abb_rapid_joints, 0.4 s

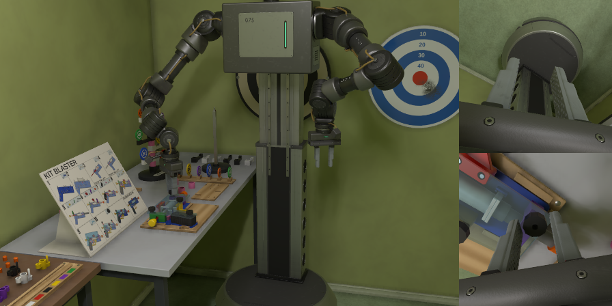R joints 21 39 -48 90 -74 -47 153, 372 -314 68, 0 -1 -100, -63 -78 0, 33. L joints 67 34 -124 133 -66 -45 29, 250 250 181, 0 0 -100, 42 -91 0, 37. Torso joints 932. Base. Camera 2123 557 716, -91 -33 -25, -33 94 -3
T_ROB_R: MoveAbsJ [21.2,38.5,-47.6,89.8,-74.3,-47.1,153.2], vmax, fine, tool0;
T_ROB_R: g_MoveTo 32.8;
T_ROB_L: MoveAbsJ [67.2,34.4,-123.7,132.5,-65.6,-44.5,28.9], vmax, fine, tool0;
T_ROB_L: g_MoveTo 37.5;
Set_torso [931.7];
Set_base [0.0,0.0,0.0];

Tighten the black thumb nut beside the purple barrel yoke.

T_ROB_R: MoveAbsJ [26.2,41.4,-57.9,91.1,-69.6,-42.8,102.8], vmax, fine, tool0;
T_ROB_L: MoveAbsJ [67.2,34.4,-123.7,132.5,-65.6,-44.6,28.9], vmax, fine, tool0;
Set_base [0.1,0.0,0.0];
